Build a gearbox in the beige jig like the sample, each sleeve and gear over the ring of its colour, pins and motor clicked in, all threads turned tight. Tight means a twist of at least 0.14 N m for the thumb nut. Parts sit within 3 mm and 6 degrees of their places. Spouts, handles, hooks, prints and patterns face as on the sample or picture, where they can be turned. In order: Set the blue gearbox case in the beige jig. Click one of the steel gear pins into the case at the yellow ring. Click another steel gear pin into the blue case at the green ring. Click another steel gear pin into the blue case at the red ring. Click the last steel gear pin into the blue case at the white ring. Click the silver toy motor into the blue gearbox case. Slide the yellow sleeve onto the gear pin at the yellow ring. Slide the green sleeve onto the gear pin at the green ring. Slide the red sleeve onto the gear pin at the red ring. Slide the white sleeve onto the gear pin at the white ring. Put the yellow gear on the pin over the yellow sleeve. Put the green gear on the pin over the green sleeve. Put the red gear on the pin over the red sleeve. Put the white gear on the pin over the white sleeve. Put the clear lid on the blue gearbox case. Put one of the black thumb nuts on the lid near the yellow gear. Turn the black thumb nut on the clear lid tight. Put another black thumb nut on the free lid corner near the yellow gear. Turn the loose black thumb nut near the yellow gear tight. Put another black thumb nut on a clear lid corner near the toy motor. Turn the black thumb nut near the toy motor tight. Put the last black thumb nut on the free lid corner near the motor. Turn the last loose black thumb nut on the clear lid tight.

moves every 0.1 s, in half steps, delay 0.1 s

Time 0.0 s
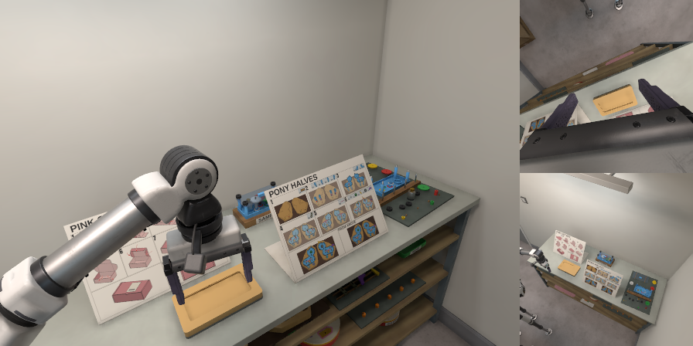C527 R471602341500600501405501468110e408580288

hold
R500496500
R500484500e500484500
R500468500e500466500
R500454500e500454500
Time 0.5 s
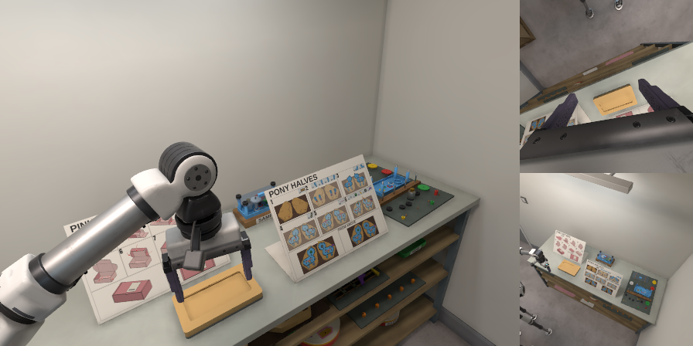C527 R471598341500600501405501468110e408577288

R500446500e503452501
R500446500e503452501
R500450500e503454501
R500458500e500458500
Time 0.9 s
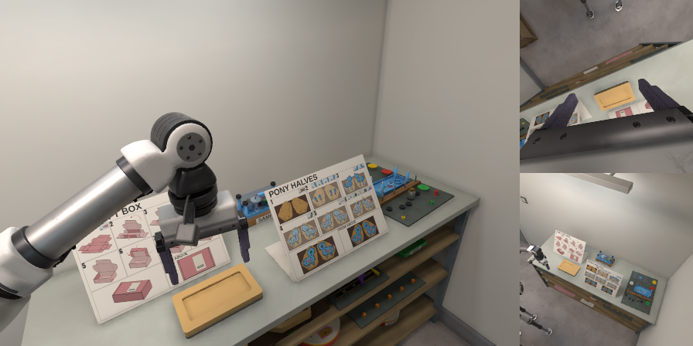C527 R471587341500600501405501468110e409567288

R500462500e500460500
R500462500e498460501
R500458500e500458500
R500460500e500458500
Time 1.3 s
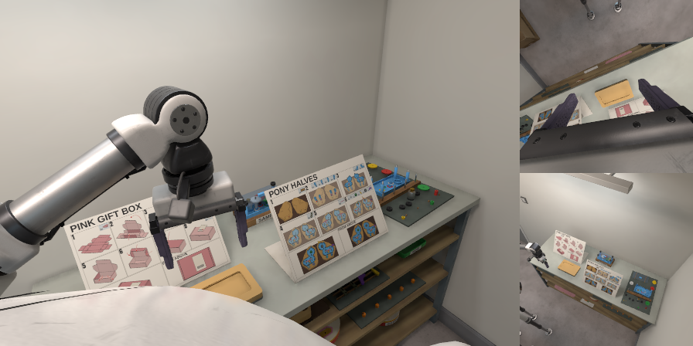C527 R471579341500600501405501468110e409558288

R500472500e497464497
R500488500e495478498
Re497494499
hold
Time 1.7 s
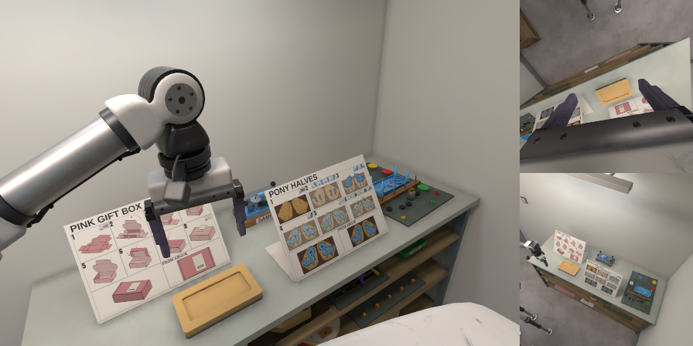C527 R471575341500600501405501468110e408553288

R500498500
hold
hold
B501499500
B502496500
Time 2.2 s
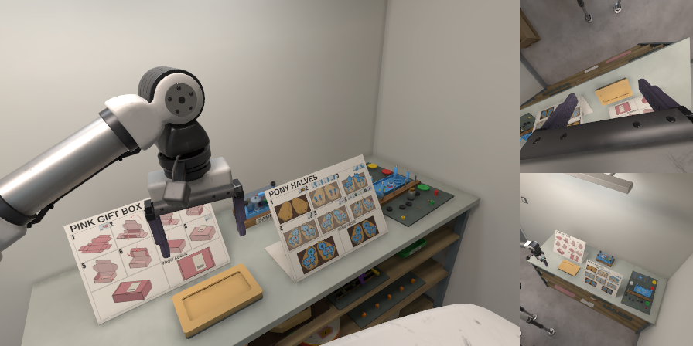C527 R471575341500600501405501468110e408554288

B504492501
B506489502
B508487502
B509484502
